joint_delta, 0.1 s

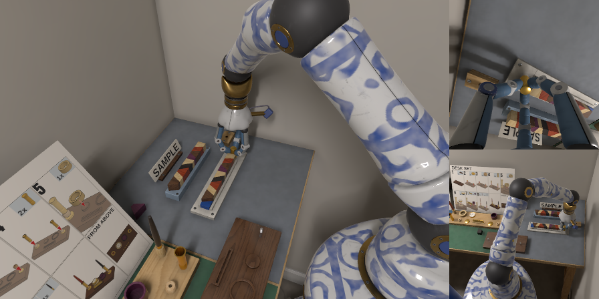R joints 27 44 -32 96 32 51 -147, 387 -363 40, 3 5 -100, 29 96 6, 12, tips 0 -11 144, 12 8 145, -13 9 145. Torso joints 580. Base. Camera 348 260 606, 8 -73 -67, -100 -9 -2

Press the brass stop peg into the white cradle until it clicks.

R500507502496500501503531t500529478i465479465m536478464 B500500500
